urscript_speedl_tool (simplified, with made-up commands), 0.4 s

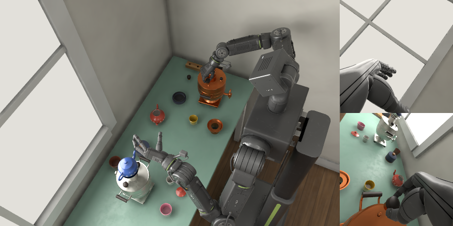R 77 1479 1147, 1 100 1, -89 2 -45, 13, tips 12 21 104, 13 54 105, 5 38 52, -8 36 47, -18 35 42. L -184 1109 608, -28 -2 96, 92 30 27, 81, tips 13 10 103, 18 -89 104, 3 -90 105, -11 -90 102, -24 -88 86. Base. Camera 1748, -8 84 54, 100 9 0

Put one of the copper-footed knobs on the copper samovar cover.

right: speedl(in_tool([-0.005, -0.014, 0.018, -0.01, -0.01, -0.24]), a=5)
right: rq_move(255)
right: set_thumb([0.000, 0.000, 0.000])
right: set_index([0.000, 0.000, 0.000])
right: set_middle([0.000, 0.000, 0.000])
right: set_ring([0.000, 0.000, 0.000])
right: set_little([0.000, 0.000, 0.000])
left: speedl(in_tool([0.000, 0.000, 0.000, 0.00, 0.00, 0.00]), a=5)
left: rq_move(0)
left: set_thumb([0.000, 0.000, 0.000])
left: set_index([0.000, 0.000, 0.000])
left: set_middle([0.000, 0.000, 0.000])
left: set_ring([0.000, 0.000, 0.000])
left: set_little([0.000, 0.000, 0.000])
set_base([0.000, 0.000, 0.000])
